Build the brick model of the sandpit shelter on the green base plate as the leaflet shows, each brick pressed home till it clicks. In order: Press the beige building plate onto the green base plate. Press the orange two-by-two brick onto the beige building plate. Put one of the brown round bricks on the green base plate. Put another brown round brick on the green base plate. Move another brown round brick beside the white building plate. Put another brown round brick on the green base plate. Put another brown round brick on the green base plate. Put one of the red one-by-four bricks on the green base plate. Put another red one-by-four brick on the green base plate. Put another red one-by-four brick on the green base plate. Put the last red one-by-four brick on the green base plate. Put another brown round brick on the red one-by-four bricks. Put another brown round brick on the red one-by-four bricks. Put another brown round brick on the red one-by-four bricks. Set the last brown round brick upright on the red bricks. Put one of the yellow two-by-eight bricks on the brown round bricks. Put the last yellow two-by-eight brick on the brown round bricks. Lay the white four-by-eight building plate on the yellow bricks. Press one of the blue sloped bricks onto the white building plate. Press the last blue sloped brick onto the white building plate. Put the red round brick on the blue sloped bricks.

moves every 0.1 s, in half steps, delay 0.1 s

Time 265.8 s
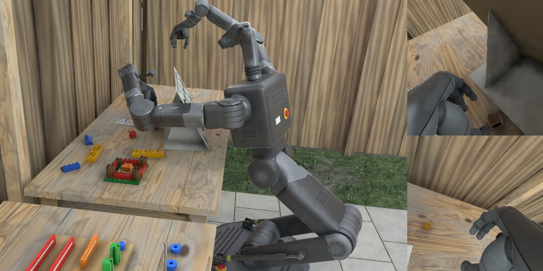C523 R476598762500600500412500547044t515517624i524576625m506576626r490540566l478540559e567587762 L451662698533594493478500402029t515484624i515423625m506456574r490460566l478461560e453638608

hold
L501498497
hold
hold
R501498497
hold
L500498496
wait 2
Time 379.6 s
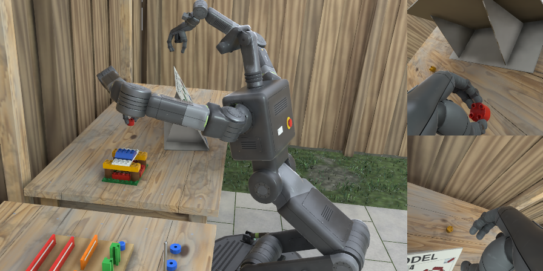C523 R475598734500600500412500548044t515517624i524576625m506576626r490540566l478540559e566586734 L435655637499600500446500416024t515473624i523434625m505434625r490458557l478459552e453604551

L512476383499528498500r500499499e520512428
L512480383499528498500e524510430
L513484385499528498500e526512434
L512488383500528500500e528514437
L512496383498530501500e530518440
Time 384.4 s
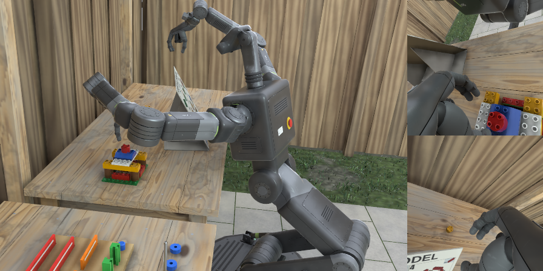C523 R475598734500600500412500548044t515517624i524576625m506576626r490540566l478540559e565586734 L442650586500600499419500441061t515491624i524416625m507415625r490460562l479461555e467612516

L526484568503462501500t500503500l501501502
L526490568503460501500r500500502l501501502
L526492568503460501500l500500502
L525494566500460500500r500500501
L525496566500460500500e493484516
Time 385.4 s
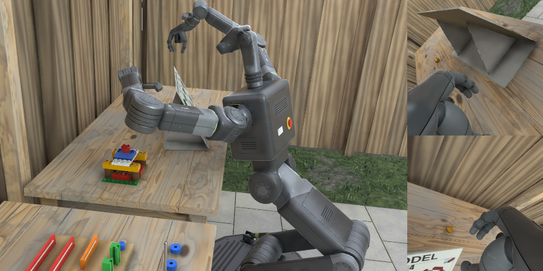C523 R475598734500600500412500548044t515517624i524576625m506576626r490540566l478540559e565587734 L454647619500600500473500404070t515496624i524411625m507411625r490460566l478461559e465605522

L518502545500474500500e494472525
L510500524501484502500
L505498509
hold
hold
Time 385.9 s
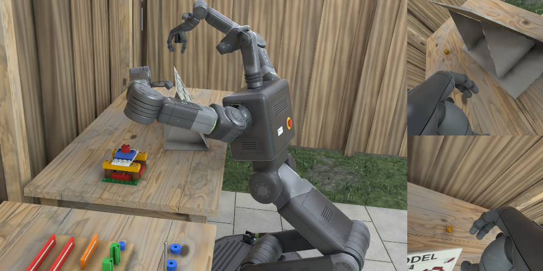C523 R475598735500600500412500548044t515517624i524576625m506576626r490540566l478540559e565587734 L457648627500600500488500401070t515496624i524411625m507411625r490460566l478461559e464600527

hold
hold
hold
hold
hold
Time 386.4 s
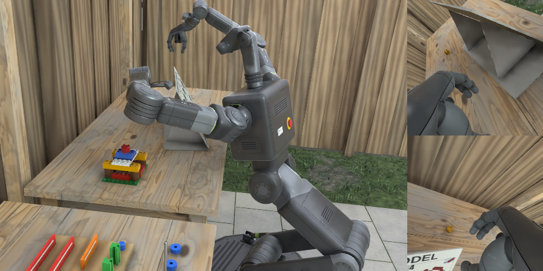C523 R475598734500600500412500548044t515517624i524576625m506576626r490540566l478540559e565587734 L457648627500600500487500401070t515496624i524411625m507411625r490460566l478461559e464600527

hold
hold
hold
hold
hold
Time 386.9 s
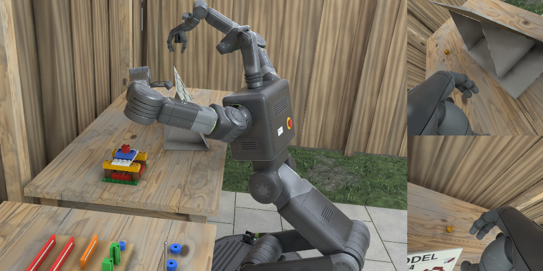C523 R475598734500600500412500548044t515517624i524576625m506576626r490540566l478540559e565587734 L457648627500600500487500401070t515496624i524411625m507411625r490460566l478461559e464600527

done
